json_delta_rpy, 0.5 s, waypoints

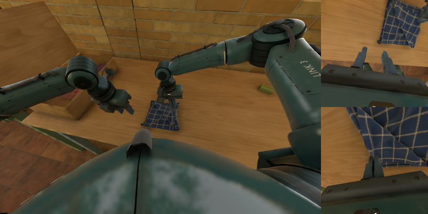R 441 -129 55, -10 -26 -96, 32 91 -28, 3. L 377 93 140, 13 -23 -96, -37 -91 17, 39. Base. Head -8 52. Camera 104 -10 494, 61 -9 -79, -14 -99 0

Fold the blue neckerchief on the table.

{"right": {"position": {"x": 1.2, "y": -1.7, "z": -7.1}, "rotation": {"roll": -0.1, "pitch": -0.1, "yaw": 0.0}}, "base": {"forward": 0.0, "left": 0.1, "turn_left": 0.0}}
